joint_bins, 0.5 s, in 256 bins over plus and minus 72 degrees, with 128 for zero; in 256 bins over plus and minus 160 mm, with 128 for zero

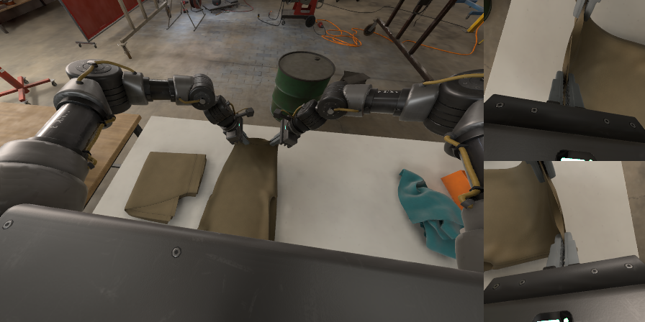R joints 91 23 -113 93 -39 4 -112, 570 -64 114, 11 47 -88, 99 -1 12, 4. L joints 85 24 -102 95 -47 -5 -107, 562 52 114, 16 -46 -87, -99 -12 -12, 7. Torso joints 796. Base. Head 8 58. Camera 119 10 658, 53 7 -85, 14 -99 0

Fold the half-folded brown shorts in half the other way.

133 135 131 156 127 100 141 5 133 131 129 154 124 101 146 11 128 128 128 128 128 128
